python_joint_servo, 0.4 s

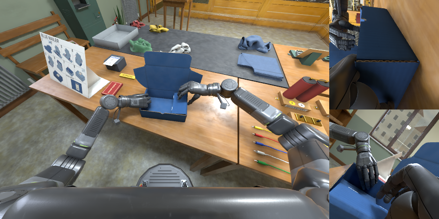R joints 50 48 -57 91 136 -48 -79, 470 -91 103, 8 64 -77, 11 76 64, 54, tips 14 -12 123, 21 57 126, 4 57 125, -13 58 122, -29 63 111. L joints 21 28 -21 102 74 -58 -95, 499 105 27, 67 -26 -70, 20 96 -17, 6, tips 12 -24 124, 21 -44 123, 5 -45 125, -12 -47 121, -27 -50 109. Torso joints 290. Base. Head 0 53. Camera 82 -2 550, 57 0 -82, 0 -100 0
right.servo_j([0.868, 0.830, -0.998, 1.581, 2.373, -0.841, -1.374])
right.gripper.move(0.054)
right.move_thumb(0.014, -0.012, 0.123)
right.move_index(0.021, 0.057, 0.126)
right.move_middle(0.004, 0.057, 0.125)
right.move_ring(-0.013, 0.058, 0.122)
right.move_little(-0.029, 0.063, 0.111)
left.servo_j([0.364, 0.491, -0.360, 1.776, 1.291, -1.009, -1.650])
left.gripper.move(0.006)
left.move_thumb(0.012, -0.024, 0.124)
left.move_index(0.021, -0.044, 0.123)
left.move_middle(0.005, -0.045, 0.125)
left.move_ring(-0.012, -0.047, 0.121)
left.move_little(-0.027, -0.050, 0.109)
torso.move(0.290)
base.move(0.000, 0.000, 0.000)
head.move(0.002, 0.919)

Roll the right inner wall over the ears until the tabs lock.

right.servo_j([1.134, 0.812, -1.271, 1.633, 2.069, -0.797, -1.011])
right.gripper.move(0.051)
right.move_thumb(0.015, -0.009, 0.124)
right.move_middle(0.004, 0.057, 0.126)
right.move_ring(-0.013, 0.057, 0.122)
right.move_little(-0.028, 0.060, 0.109)
left.servo_j([0.332, 0.482, -0.355, 1.756, 1.313, -0.972, -1.736])
left.gripper.move(0.000)
left.move_thumb(0.016, -0.032, 0.122)
left.move_index(0.020, -0.039, 0.121)
left.move_middle(0.005, -0.042, 0.123)
left.move_ring(-0.012, -0.045, 0.121)
torso.move(0.288)
head.move(0.004, 0.917)
